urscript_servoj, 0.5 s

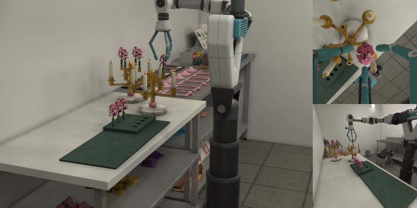R joints 114 76 -111 75 -86 93 -14, 495 -552 292, 0 0 -100, -98 -21 0, 56, tips 0 -34 199, 29 17 199, -30 17 200. Torso joints 486. Base. Camera -466 1800 728, 38 -89 -26, -92 -39 0
servoj([1.9813, 1.3287, -1.9306, 1.3169, -1.4945, 1.6289, -0.2363])
rq_move(174)
set_thumb([0.000, -0.034, 0.199])
set_index([0.029, 0.017, 0.199])
set_middle([-0.030, 0.017, 0.200])
set_torso([0.486])
set_base([0.000, 0.000, 0.0000])

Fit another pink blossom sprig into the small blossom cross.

servoj([2.0297, 1.3050, -1.8939, 1.2953, -1.4969, 1.7175, -0.2417])
rq_move(158)
set_thumb([0.000, -0.039, 0.199])
set_index([0.034, 0.020, 0.199])
set_middle([-0.035, 0.020, 0.200])
